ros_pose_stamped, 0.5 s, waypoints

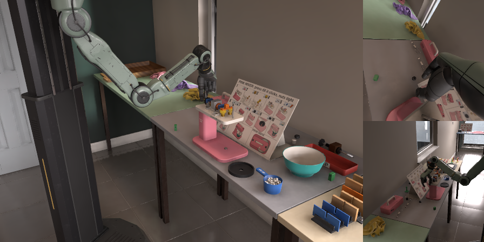R 368 524 1002, -1 -13 -99, -12 98 -12, 20, tips 19 29 148, 20 83 150, 8 53 90, -13 49 79. Base. Camera 1115 -917 1549, -48 79 -39, 86 51 -3
pose: {position: {x: 0.3683, y: 0.5241, z: 1.0023}, orientation: {x: 0.062, y: -0.996, z: 0.063, w: 0.011}}
gripper: {position: 0.0204}
thumb: {thumb_x: 0.0194, thumb_y: 0.0286, thumb_z: 0.1485}
index: {index_x: 0.0200, index_y: 0.0835, index_z: 0.1503}
middle: {middle_x: 0.0079, middle_y: 0.0528, middle_z: 0.0900}
ring: {ring_x: -0.0134, ring_y: 0.0488, ring_z: 0.0795}
base: {forward: 0.0000, left: 0.0000, turn_left: 0.000}

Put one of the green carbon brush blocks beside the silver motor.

pose: {position: {x: 0.2226, y: 0.4832, z: 0.8678}, orientation: {x: 0.261, y: -0.965, z: 0.000, w: -0.001}}
gripper: {position: 0.0207}
thumb: {thumb_x: 0.0195, thumb_y: 0.0285, thumb_z: 0.1485}
index: {index_x: 0.0199, index_y: 0.0841, index_z: 0.1502}
middle: {middle_x: 0.0078, middle_y: 0.0527, middle_z: 0.0900}
ring: {ring_x: -0.0134, ring_y: 0.0490, ring_z: 0.0792}
base: {forward: 0.0001, left: 0.0000, turn_left: 0.000}
